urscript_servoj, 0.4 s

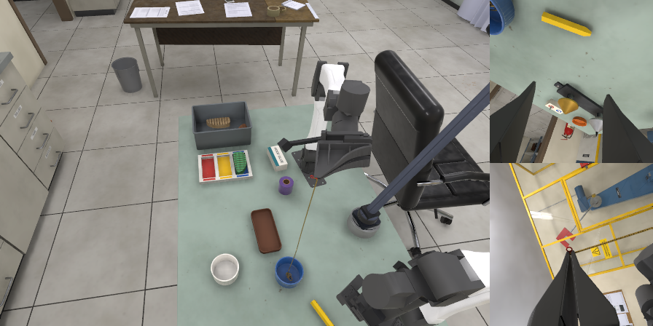R joints 65 -11 92 2 99 -78, 305 69 478, 55 83 11, -13 21 -97, 2. L joints 9 -37 121 69 92 28, 231 258 162, 45 -4 -89, -29 94 -18, 75. Camera 540 353 897, -20 -63 -75, -95 30 0
servoj([1.1379, -0.1933, 1.6107, 0.0433, 1.7194, -1.3632]) # right
rq_move(248) # right
servoj([0.1573, -0.6405, 2.1193, 1.1989, 1.6036, 0.4863]) # left
rq_move(0) # left

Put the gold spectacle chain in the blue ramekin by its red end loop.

servoj([1.1417, -0.1986, 1.7120, 0.2264, 1.7264, -1.3275]) # right
rq_move(255) # right
